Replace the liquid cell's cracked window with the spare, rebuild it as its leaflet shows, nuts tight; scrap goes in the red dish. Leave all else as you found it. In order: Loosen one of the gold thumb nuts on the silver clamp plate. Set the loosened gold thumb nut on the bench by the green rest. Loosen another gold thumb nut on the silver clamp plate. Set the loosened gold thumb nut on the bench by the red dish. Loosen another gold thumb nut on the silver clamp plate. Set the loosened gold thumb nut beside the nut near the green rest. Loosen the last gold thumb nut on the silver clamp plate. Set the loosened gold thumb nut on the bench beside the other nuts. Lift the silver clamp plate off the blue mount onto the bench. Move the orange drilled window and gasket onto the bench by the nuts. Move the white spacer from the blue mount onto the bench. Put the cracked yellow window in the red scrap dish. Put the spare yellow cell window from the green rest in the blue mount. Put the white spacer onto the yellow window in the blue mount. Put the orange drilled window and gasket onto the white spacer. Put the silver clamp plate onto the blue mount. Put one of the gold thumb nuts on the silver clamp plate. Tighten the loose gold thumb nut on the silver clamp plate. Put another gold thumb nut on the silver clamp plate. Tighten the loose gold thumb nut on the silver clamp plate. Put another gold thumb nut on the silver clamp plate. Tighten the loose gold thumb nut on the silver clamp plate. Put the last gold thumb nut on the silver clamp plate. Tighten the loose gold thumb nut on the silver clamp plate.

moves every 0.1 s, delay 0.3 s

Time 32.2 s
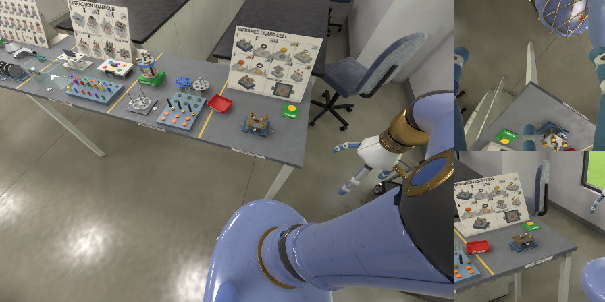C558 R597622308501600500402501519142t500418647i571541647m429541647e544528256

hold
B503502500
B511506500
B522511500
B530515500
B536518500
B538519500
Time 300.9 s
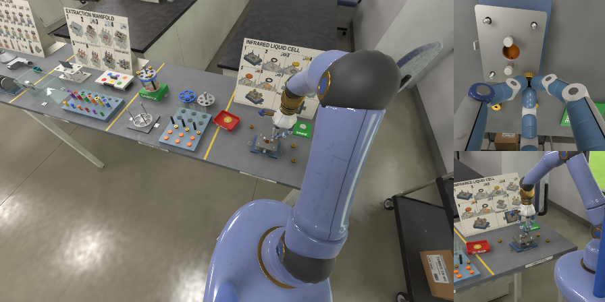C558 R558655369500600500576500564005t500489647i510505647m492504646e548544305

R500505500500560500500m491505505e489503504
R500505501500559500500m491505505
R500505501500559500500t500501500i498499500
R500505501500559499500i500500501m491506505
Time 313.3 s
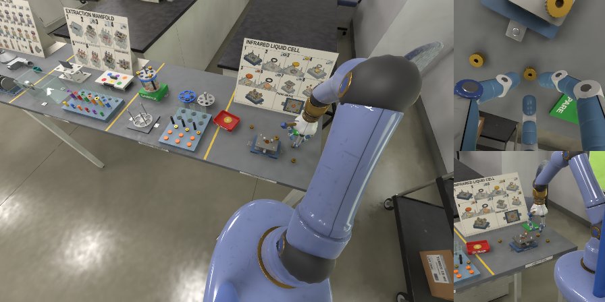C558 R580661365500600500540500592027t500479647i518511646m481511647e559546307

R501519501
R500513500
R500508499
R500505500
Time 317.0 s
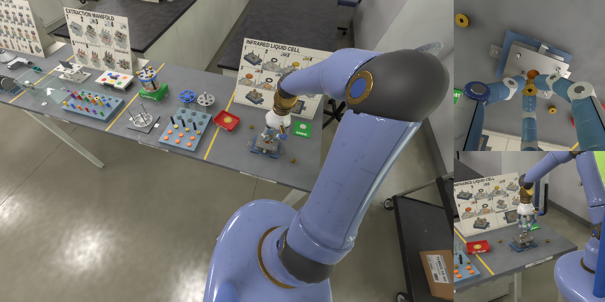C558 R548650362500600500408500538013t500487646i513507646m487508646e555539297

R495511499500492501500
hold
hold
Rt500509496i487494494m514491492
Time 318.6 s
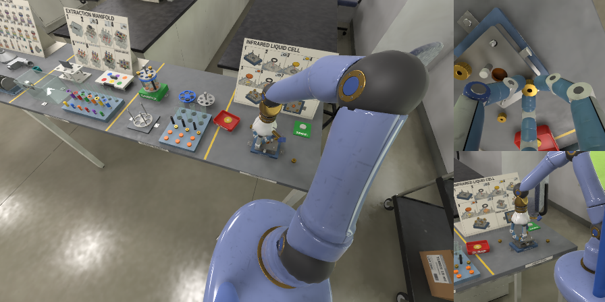C558 R539658361500600500400500493013t500486646i512508646m486507646e555542302

Rt500509496i488493493m516492491
R500500500500503499500
R501500499500517499500
R500500499500533500500m515491491
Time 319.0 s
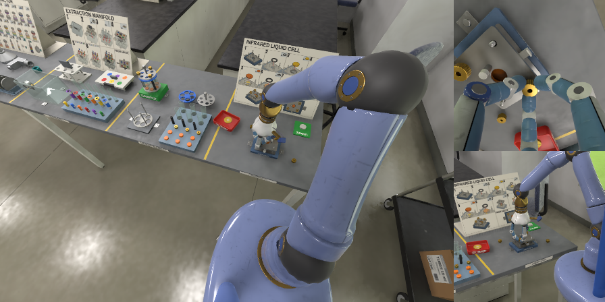C558 R539658361500600500400500493013t500487646i512508646m486508646e555542302

R500500499500540500500
R500500499500541499500
R500500499499541499500
R500500499499538500500
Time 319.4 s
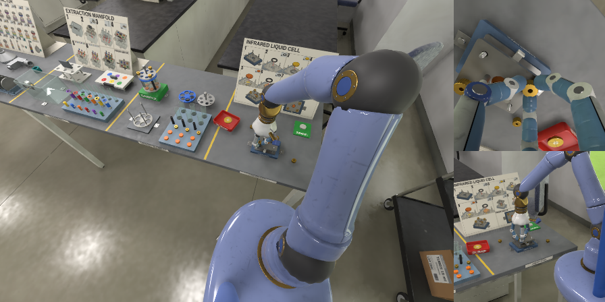C558 R539659361500600500403500526013t500487646i512508646m487508646e553542302

R500500499500524500500
hold
hold
hold
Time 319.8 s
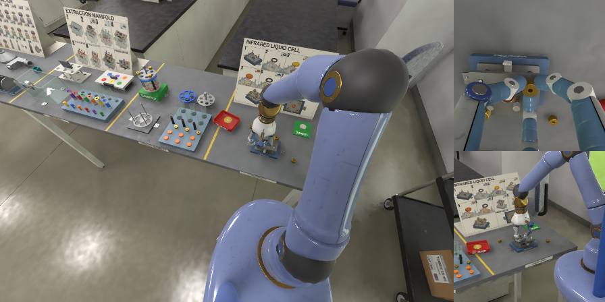C558 R538659361500600500433500574013t500487646i512508646m487508646e548542302

Rt500504498i493497497m507495496
Rt500499500i499500500m501500500
Ri501500500m499500500
Rt500498500i501500500m499501500
Rt500498500i502501500m499501500
Rt500497500i502501500m498501500
Rt500497500i503502499m497501499
Ri502501500
Rt500497500m499500500
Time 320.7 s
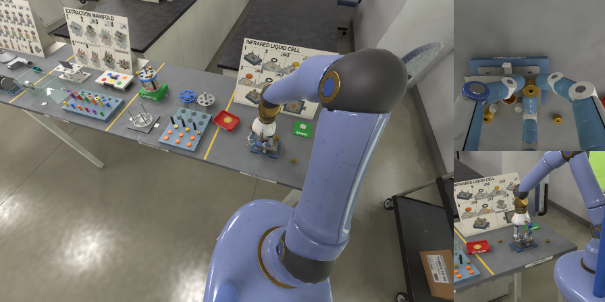C558 R538659361500600500435500576018t500485646i515509647m484510647e548541302

hold
R500498500i501500500
R500496500t500499500
R500492501
R500487502
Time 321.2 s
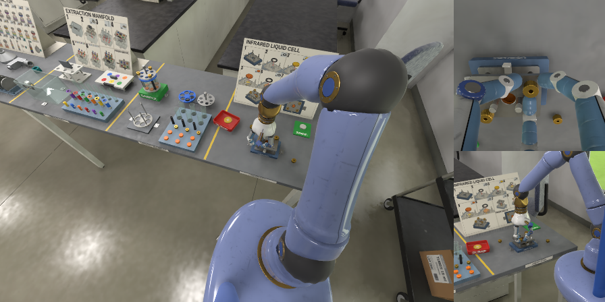C558 R538659361500600500435500576024t500481646i517510647m482511646e548541302

R500487501
hold
hold
hold
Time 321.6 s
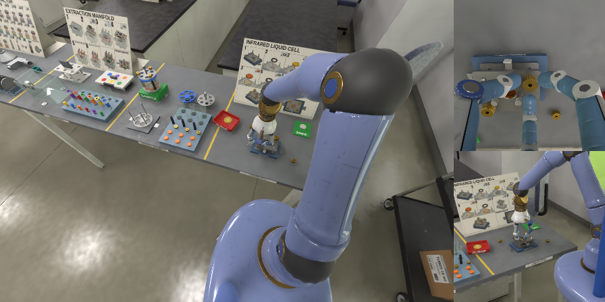C558 R538655361500600500435500576025t500480646i518510646m482511647e547540300

R501500500500479500500t500505500i496497500m505497500
R501500500500458501500t500509500i491495500m509495500
R500500500500451501500t500509496i488493494m512493494
R499500500500451500500t500501500i499500500m501499500
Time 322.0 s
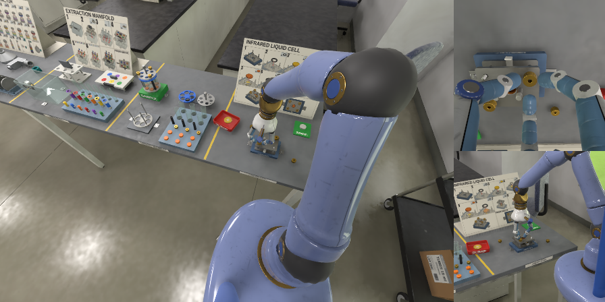C558 R538653361500600500435500576025t500480646i518510646m482511647e547540299

R499500500500451500500t500502501i498499501m501499501
R500500500500450501500t500511495i486492492m514492492
R501500500501450501500t500499501i501500501m500500501
R500500500501451501500t500502499i497498498m503498498
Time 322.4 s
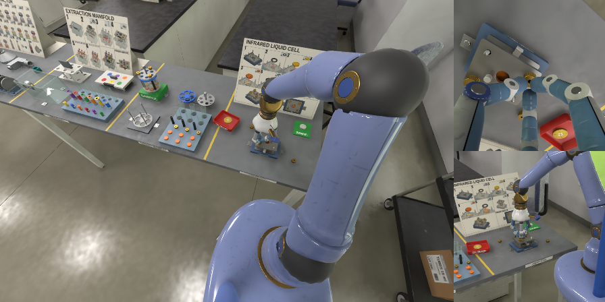C558 R538654362500600500401500517005t500488644i508505644m492505644e552540300

R500500500500451500500t500499501i500500501m500500501
R500500500500451500500t500499502i501501502m498501502
R500500500500451501500t500505498i492496496m508496496
R500500500501454501500t500516491i480489486m520489486
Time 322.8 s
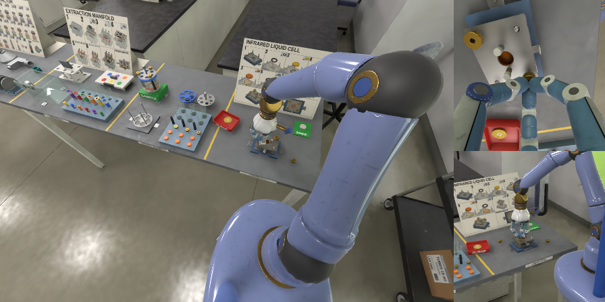C558 R538654362500600500417500444003t500490645i508504645m493504645e558542300

R500500500501471501500t500499501i502502501m498502501
R500500499
hold
hold
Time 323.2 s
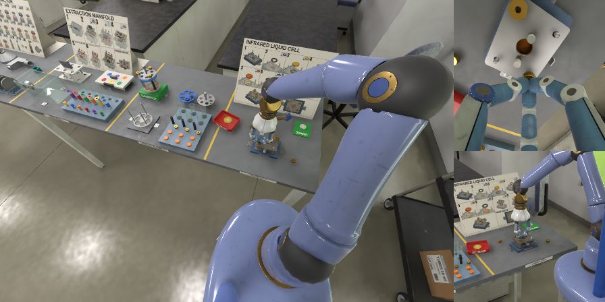C558 R538654362500600500476500403000t500492645i506503644m494503645e563543301

R500505500
R500509500500504499500
R500507500500525499500
R501504500499547500500m499500501
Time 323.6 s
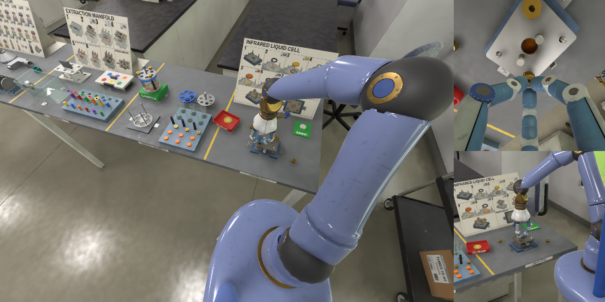C558 R538654361500600500485500401005t500490647i509505646m491505646e564544301

R501504500499556500500
R501504500499558499500m498499502
R501504500499559499500
R501505500499559499500m497499502
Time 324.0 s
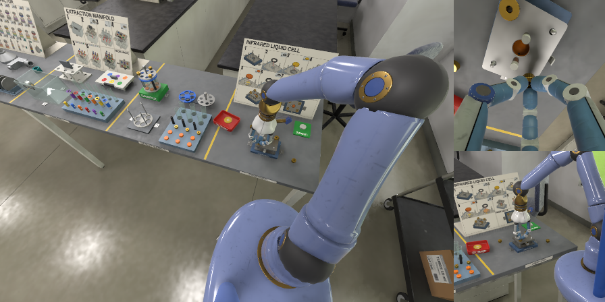C558 R538656362500600500451500413005t500489647i509506646m492506645e561543302

R502505499499558499500
R502505499499559499500
R502505499499559499500m496499503
R502505499498558500500
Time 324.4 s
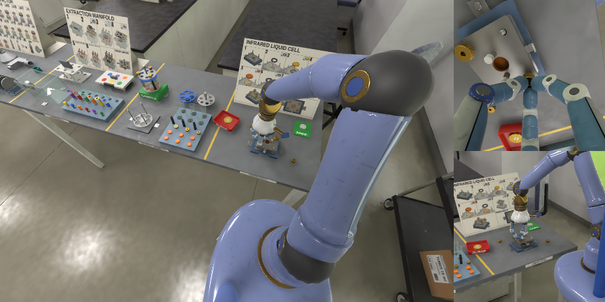C558 R538655362500600501401500483005t500489647i509506647m493506646e554542301

R501505498498559500500
R501505498499559499500m495499503
R501505498499559499500i499499500m494499503
R501505498499558500500m493499503
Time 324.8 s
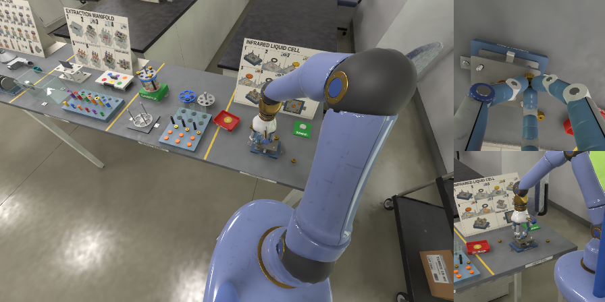C558 R538655362500600501424499565005t500490647i510506647m493506646e548541301

R500505498499558500500
R500505498499558500500m492499504
R500505499499559500500m492499504
R500505499499559500500i499499499m491499504
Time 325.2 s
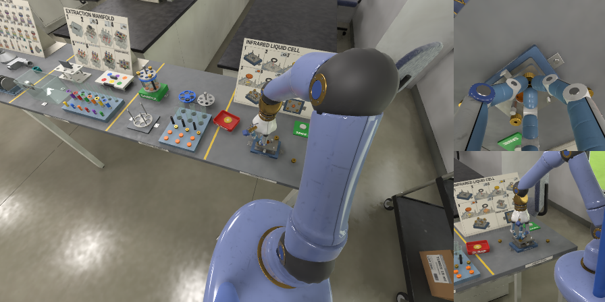C558 R538655362500600501503499600005t500489647i510506647m493505646e542540300

R500505499499559500500
R499505499499558500500m490500504
R499505499500558500500t500500499
R499505499500559499500m490501504
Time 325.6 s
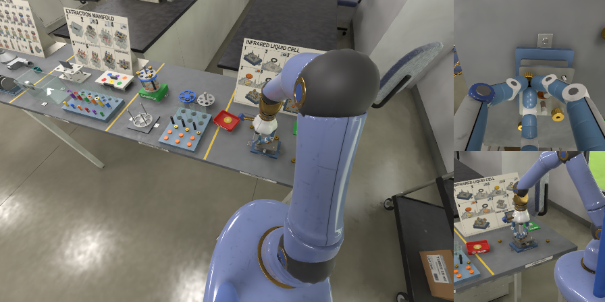C558 R539655362500600500579500561004t500489647i509505647m493504646e537541300

R499505500500559499500
R499505500500558500500t500501500m490502505
R499505500500558500500
R499504501500555500500m490502505
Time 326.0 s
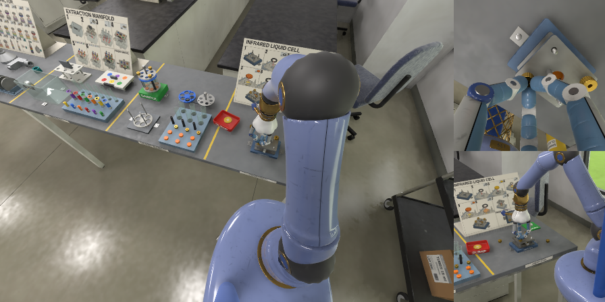C558 R539655362500600500597500477004t500489646i509505646m492504646e531541300

R499500501500534499500
R499497501500508499500m490502504
R499497500500478500500m494502502
R500498500500454501500m505500497
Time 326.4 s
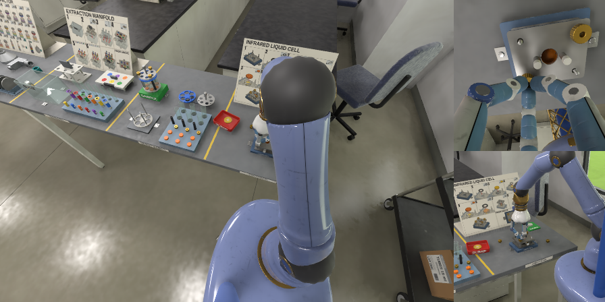C558 R539655362500600500546500411005t500489646i509505646m491505647e525543300

R501499500500444501500m508499496
R500500500500442500500m507499497
R500500500501442501500
R500499500500442501500
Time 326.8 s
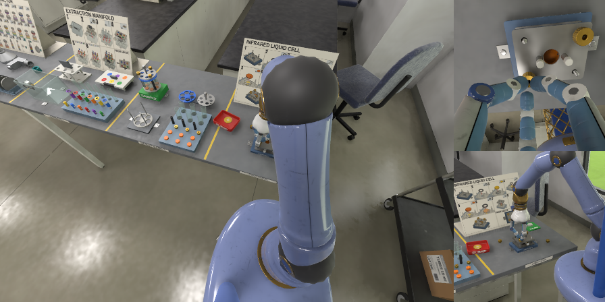C558 R538654362500600500567500426010t500490646i509505646m484506650e527542299

R500500499500443500500
R500500500500443501500
R500500500500443501500
R500500500500442501500
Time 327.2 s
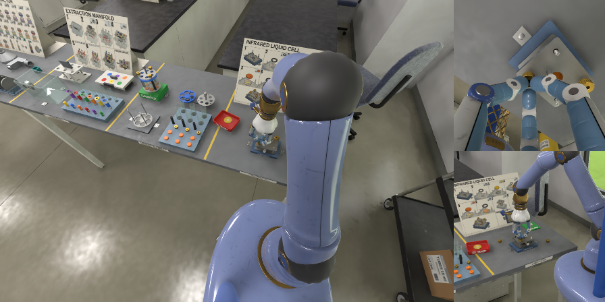C558 R538654362500600500600500506005t500490646i509505646m490505647e533541299

R500500500500442501500
R500500500500443501500
R500500500500442500500
R500499500500442500500
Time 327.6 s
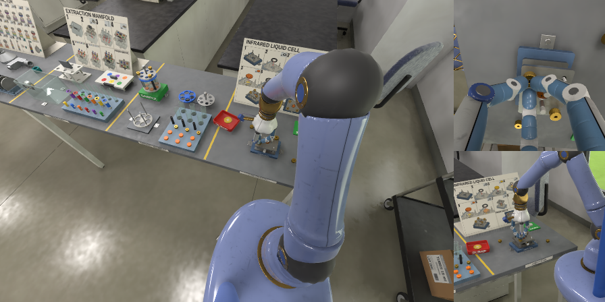C558 R538654361500600500559500581005t500490646i509505646m491505647e539540299

R500500500500443501500
R500500500500443501500
R500500500500442501500
R500500500500442501500
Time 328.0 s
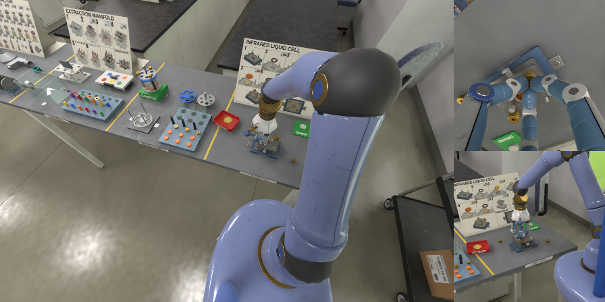C558 R538654362501600500474500597005t500490646i509505646m491505647e544540299

R500500499500442501500
R500500499501443500500e509501500
R500500500501443500500
R500499500500443501500
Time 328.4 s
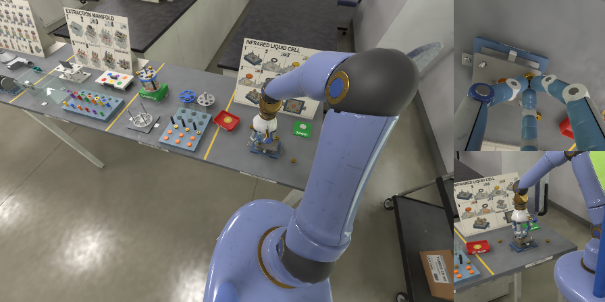C558 R538654362500600500409500541005t500490646i509505646m491505647e550540300

R500500500500442501500
R500500500501442501500
R500500500501443500500
R500501500500447500500
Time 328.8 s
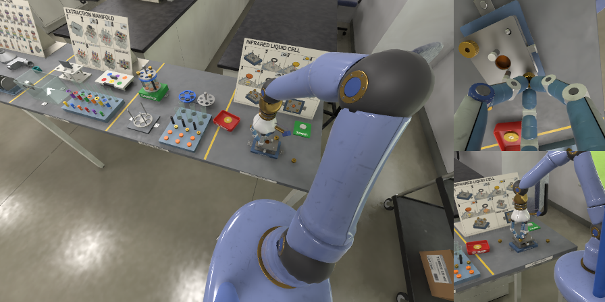C558 R539654361500600500410500456005t500490646i509505646m491505647e555541300

R500504499500467500500
R500508499500489501500
R499506500
hold
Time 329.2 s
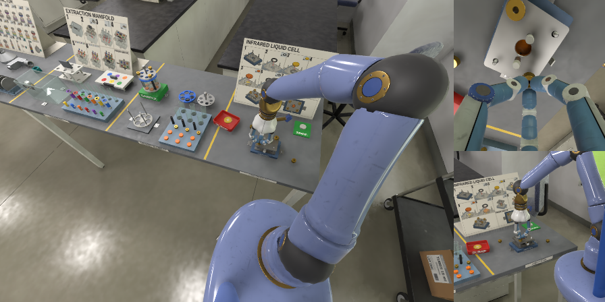C558 R538654362501600500475500403005t500490646i509505646m491505647e561543301

hold
R500504500500525499500t500499501i500500501
R500504500499550499500
R500504500499558500500m500499500
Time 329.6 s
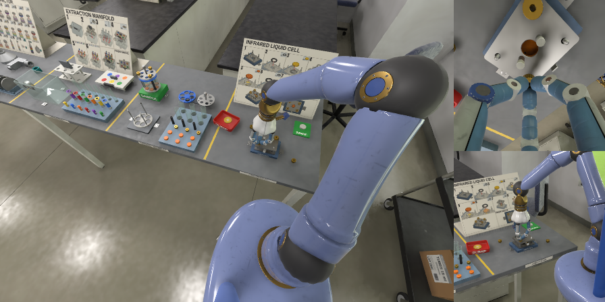C558 R538656362500600500485500401005t500490646i509505646m491506646e562544302

R501504500500559500500t500498501
R501504500499559499500
R501504500499559499500m500498500
R501504500499560499500i501500500
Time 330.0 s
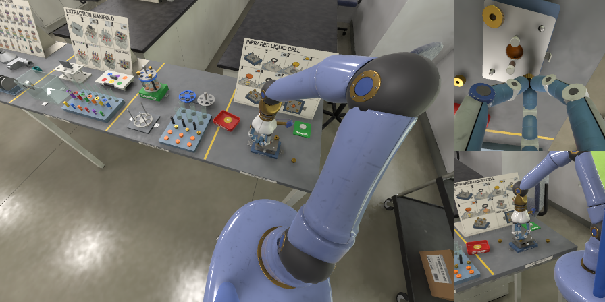C558 R538656362500600500433500425005t500490646i509505647m491506646e558542302

R501504500499560500500
R501504500500559499500
R501504499500559499500t500497502
R501504499499559500500i500501501
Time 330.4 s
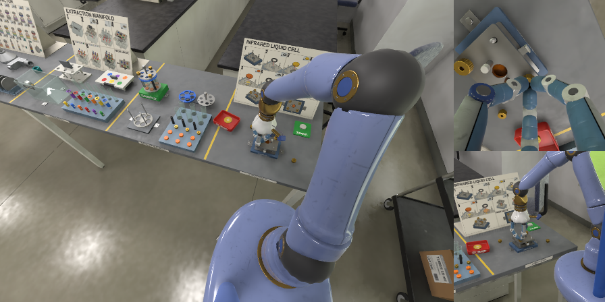C558 R538656362500600500400500505005t500490646i509505647m491506646e551541301

R501504499499559500500m499497501
R501504499499559499500
R501504499499559499500t500496502
R501505499499559499500m499497500
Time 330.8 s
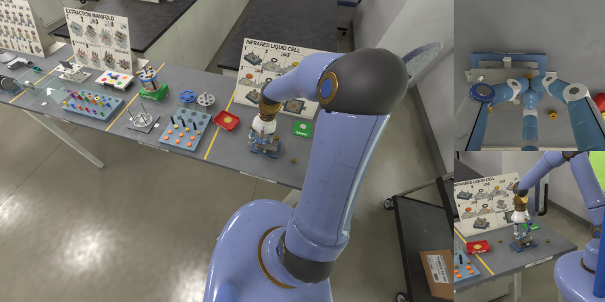C558 R538656362500600500440500580005t500491646i510505646m491506646e546540301

R501505499499560499500m498497500
R501505499500559500500t500496501
R501505499500559500500m498497500
R501505499499559499500
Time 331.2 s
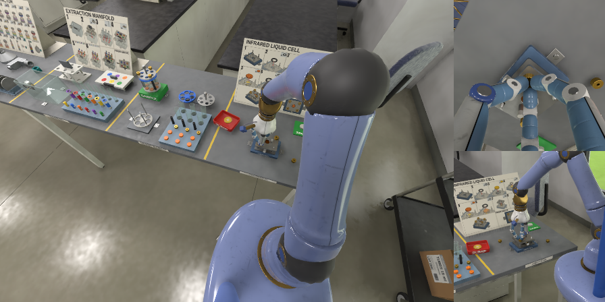C558 R538656362500600500524500597005t500490647i510505647m492506647e540541300

R500504499499559499500i499503500
R500504499500559499500
R500504499500559499500
R500504499500559499500i500503501
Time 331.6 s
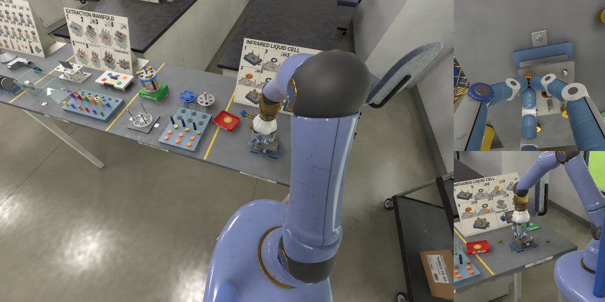C558 R538656362500600500591500542005t500489646i509504646m491504646e534541300

R500504500500559500500t500497502m498499501
R500504500500559500500e479507502
R500503501499555499500m498500501e479507502
R500499501499535499500
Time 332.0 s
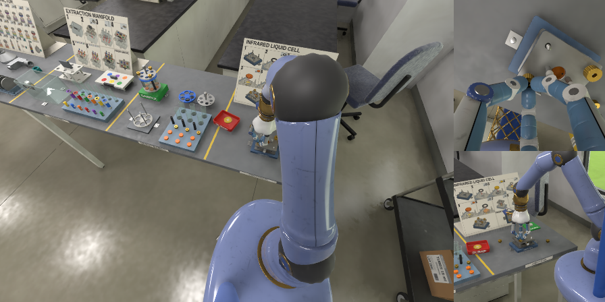C558 R539656362500600500590500457005t500489646i509506646m491504646e528542300

R500495501500509500500t500497502i501499500
R500495501500478500500t500499501i501498500m500501500
R500498500500454500500t500502499m501501500
R500500500500445500500t500503498
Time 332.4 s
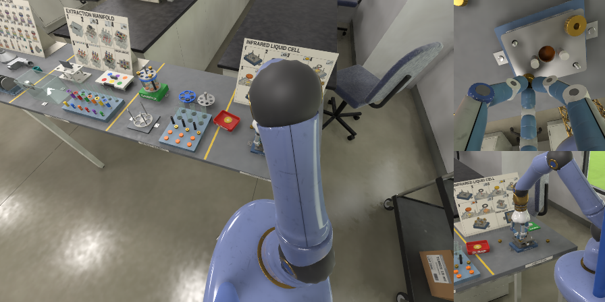C558 R538656361500600500538500408007t500488647i509507647m490504647e522544299

R500499500500443500500
R500499500500442501500
R500500500500442501500m501500499
R500500500500443501500
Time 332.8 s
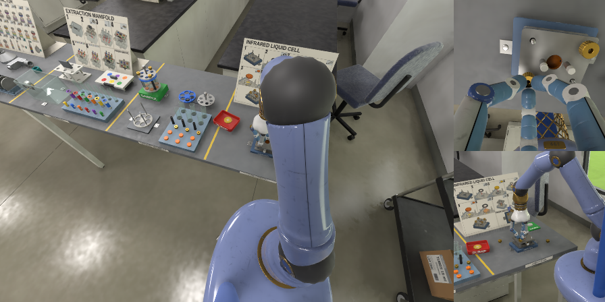C558 R538655361500600499582499442007t500488647i510505647m490505647e526542299

R500500500500443501500
R500500500500442501500
R500500499500442501500
R500500499500443501500
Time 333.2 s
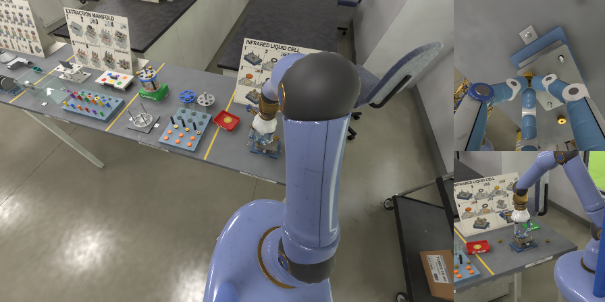C558 R538654362501600500596500527005t500489646i510505647m491505646e532541299

R500500500500443501500
R500500501500442501500
R500500500500442501500
R500500500500443500500
